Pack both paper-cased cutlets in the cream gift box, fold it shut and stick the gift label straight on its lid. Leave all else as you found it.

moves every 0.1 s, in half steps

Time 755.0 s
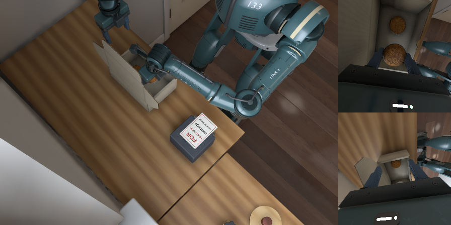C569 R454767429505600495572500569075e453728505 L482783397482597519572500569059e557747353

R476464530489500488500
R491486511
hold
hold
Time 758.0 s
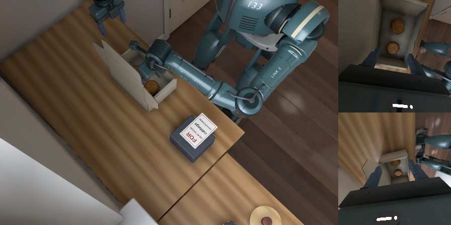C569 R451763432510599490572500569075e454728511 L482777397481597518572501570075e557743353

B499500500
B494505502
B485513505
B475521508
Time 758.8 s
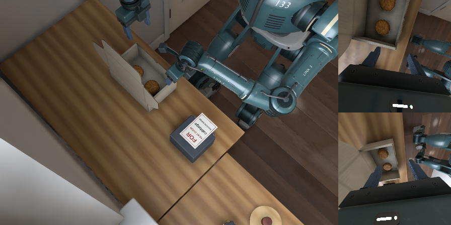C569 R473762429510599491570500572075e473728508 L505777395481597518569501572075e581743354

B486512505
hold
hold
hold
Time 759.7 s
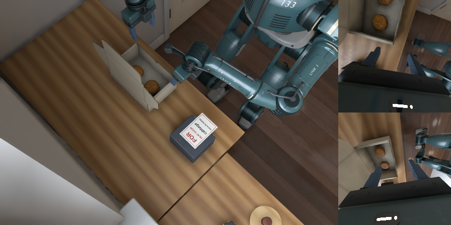C569 R477763429510599491569500572075e477728507 L510777395481597517569501573075e587743354

R432476498496502496460 L480444429516502515460
R412476494496502496460 L474430405521504521460
R410482487497502497467 L473434410521504521500
R407486484 L465442413520504520500
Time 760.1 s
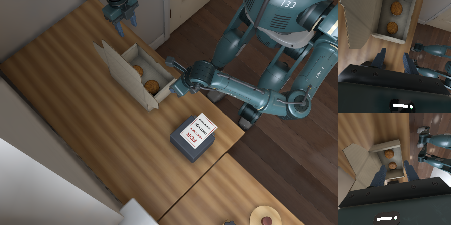C569 R464759428513598488570500571050e476727503 L506766381471591528570500571048e592741350

R407488484497502500500 L454454416517502517500
R414492483497502500500 L446468425514502515500
R422494482 L442478435511502512500
R425500479499502499500 L455488455507502507500
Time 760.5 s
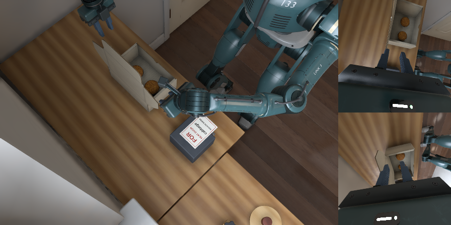C569 R446756425514598486571500570030e476725492 L497757364462583540572500570030e586737355

R423504475
R439506478
R471502488 L500500500
R493500496
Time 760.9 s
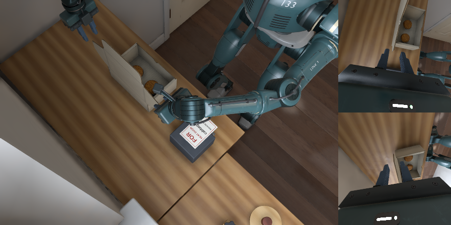C569 R433757420515598486572499570030e478723478 L492756360460582542572500569030e582734358

hold
R499500501499500501500
R500500500
hold
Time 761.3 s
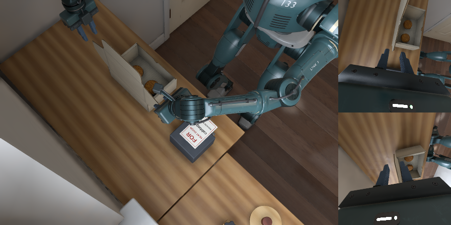C569 R432757421515598485572500570030e478723478 L492756360460582542572500569030e582734358

hold
R502518494501502499500 L491516508500496500500
R505536491 L484532515500494500500
R505542491 L481538518
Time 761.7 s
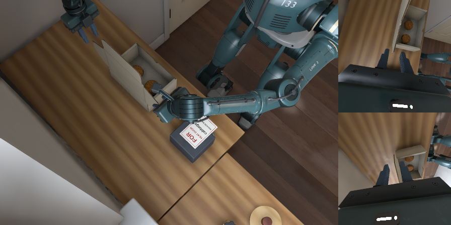C569 R433761419515598486572499569030e477725479 L491759361459582541571500571030e582736358

R504536493 L484532515500498500500
R505532494 L485528516
R505530494 L487526515
R503520497 L492518509
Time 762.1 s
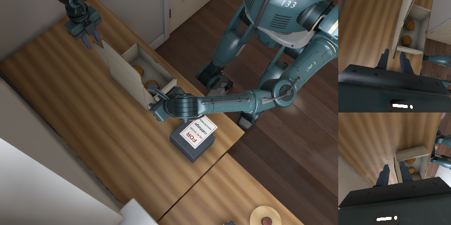C569 R434768418515598485572499569030e477728480 L487766365459582540570500571030e580740360

hold
hold
hold
hold
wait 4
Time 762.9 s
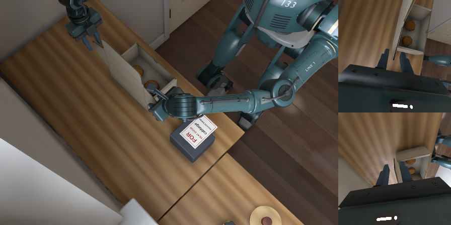C569 R434769418515598485572499569030e477729480 L487766365459582540570500571030e580740360

R497500500500500500470 L500500500500500500470
hold
R500500500
hold
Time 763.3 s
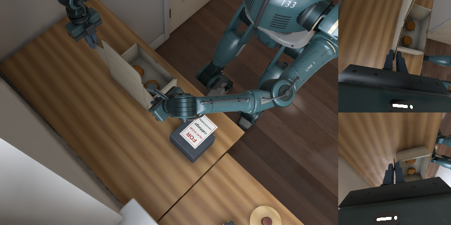C569 R434769418515598485572499569003e477729480 L487766365459582540570500571005e580740360

hold
hold
R506500505500512500500 L502500504501488499500e516498485
R516498515500534500500 L508500512499470499500
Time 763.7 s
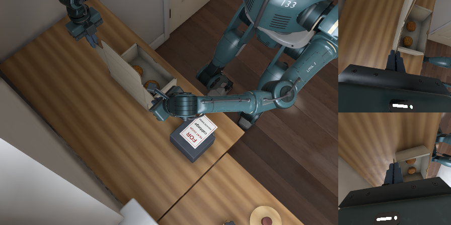C569 R434769419514598485576499565002e476729481 L487766365457582538566500575002e581740359

R527498518499554501500 L514500520499452499500
R532500518500562500500 L516498527499440499500
R535500515500566500500e500500564 L513500530500434497500
R536500511501568499500e503494554 L508500531500432497500
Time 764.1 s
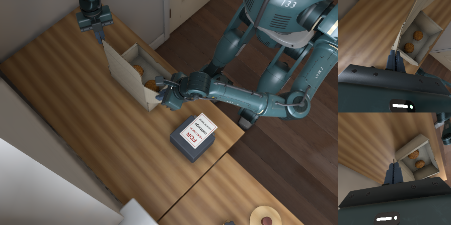C569 R441769423505598480597500525002e475731496 L490766371445582516528500596002e591743351

R537500503500568497500 L503498532500432497500
R538500499499568499500 L501498533499432499500
R538502496497568500500 L499500534499434501500
R538504493496564502500 L498502536496436504500
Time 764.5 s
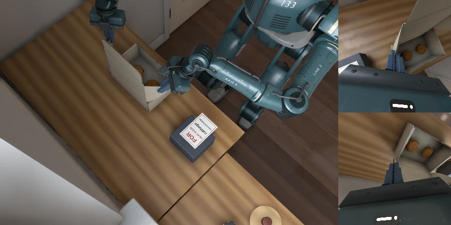C569 R448769423494598479597501477002e476730504 L491767377443581488480501598002e589740352

R538506493490562505500 L497504537493438507500
R539512495485560508500 L495508539490440515500
R540516498478556513500 L497512540487446521500
R538522496474550514500 L500516540485450526500
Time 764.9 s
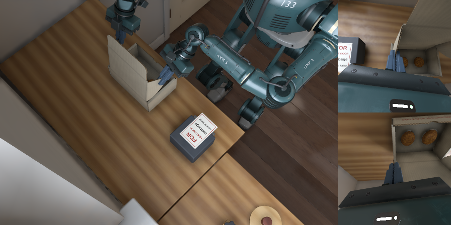C569 R456771422476593473579503438002e477731510 L491769384445572458441502581002e580739360

R533526499471540517500 L504520535482460529500
R527530503470526519500 L508522531478474531500
R520532507472514523500 L509524524476488530500
R516534512473504524500 L510526519473496527500
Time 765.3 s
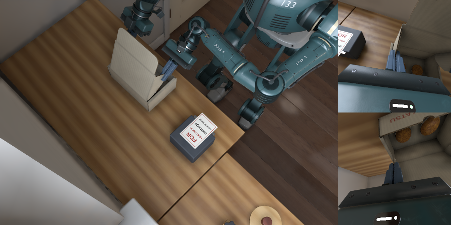C569 R461776423456580459567498425002e480735520 L493774389440552439428498569002e575744366

R513534512475500526500 L511528515473500527500
R510534509477500525500 L511526515473500524500
R507532507480500522500 L509526514474500523500
R506530505481500521500 L506524511476500521500e491514516
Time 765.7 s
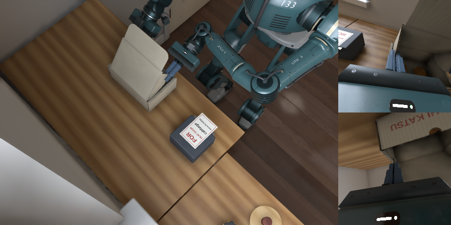C569 R463782425444563446567497426002e484739529 L495780392433529432428497569002e574749369

R504522504488498516500 L503518508483502517500
R501512501 L500508506491502508500
L499502504496500502500
R500502497503500500500
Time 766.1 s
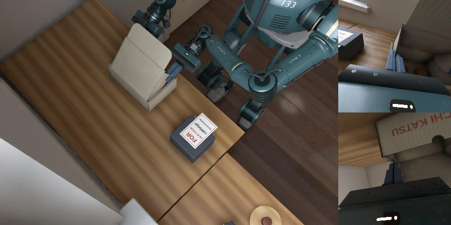C569 R464784425441556443568497426002e485741531 L496782392432522430428497570002e573750370

hold
hold
hold
R499502499504500498540
R500502500504500498540
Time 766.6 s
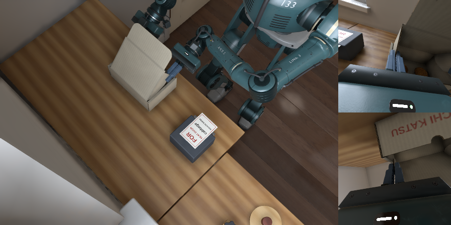C569 R464785425441557443568496426009e485741531 L496782393431522430428497570002e573750370

R500500500504500501540
R499498499501500501540
R499500499500500500540
R497500500501500499500
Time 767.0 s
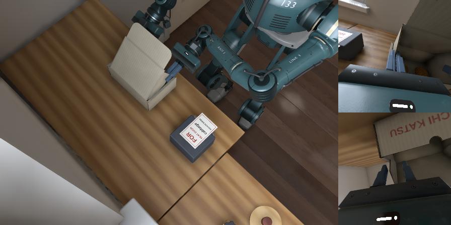C569 R464785425441557443568497426040e485741530 L496782393431522431429498570002e573750370

hold
hold
hold
hold
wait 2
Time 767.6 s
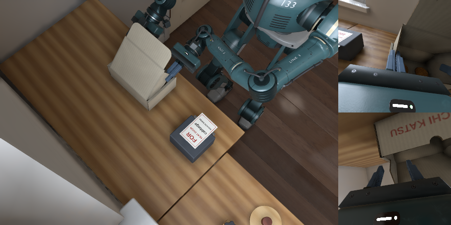C569 R464785425441558444568498426062e485741530 L496782393431522431429498570002e573750370

R509492508
R524480521
R525460533506494502500
R511444539514482505500
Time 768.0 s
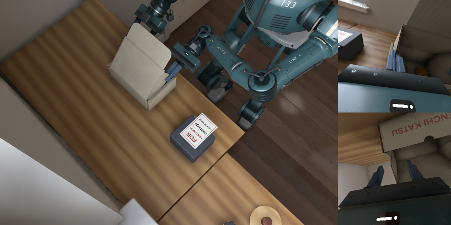C569 R467779430442559444570500428062e487739534 L496782393431522431429498570002e573750370

R491432540523468504500
R480424541530460505500
R475418537534454506500
R479416527536452508500
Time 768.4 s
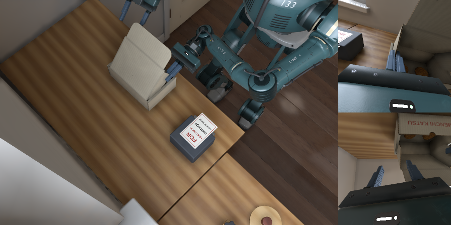C569 R463763438456569443587517453062e494736544 L496782393431522431429498570002e573750370

R485416508536452508500
R494414489537452506500
R504418469537450506500e445466414
R513424450537450506500e443454396
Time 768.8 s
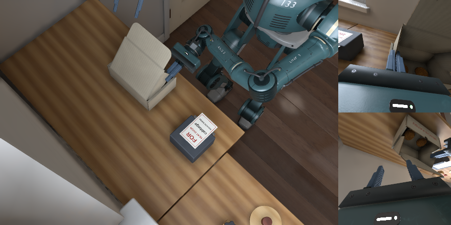C569 R462745435471582450596528491062e487732534 L496781393431522431429498570002e573750370

R522442436537452509500e449452385
R534468429537454509500e460456385
R544494424536454508500
R552518420536454508500
